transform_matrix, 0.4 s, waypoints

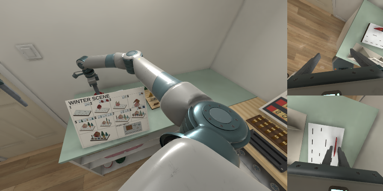R 780 -235 93, 0 0 -100, 94 -34 0, 22. L 684 161 308, 0 0 -100, 9 -100 0, 128. Base. Head -47 44. Camera 113 -60 634, 49 -53 -70, -73 -68 0
right matrix: 0.342 0.940 0.001 0.780 0.940 -0.342 -0.002 -0.235 -0.001 0.001 -1.000 0.093; gripper: 0.022
left matrix: 0.996 0.088 -0.005 0.684 0.088 -0.996 0.004 0.161 -0.004 -0.005 -1.000 0.308; gripper: 0.128
base: 0.000 0.000 0.000
head: -0.822 0.769

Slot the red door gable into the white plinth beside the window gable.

right matrix: 0.342 0.940 0.000 0.780 0.940 -0.342 0.000 -0.235 0.000 0.000 -1.000 0.098
left matrix: 0.996 0.088 -0.005 0.684 0.088 -0.996 0.005 0.161 -0.004 -0.006 -1.000 0.308
head: -0.819 0.769
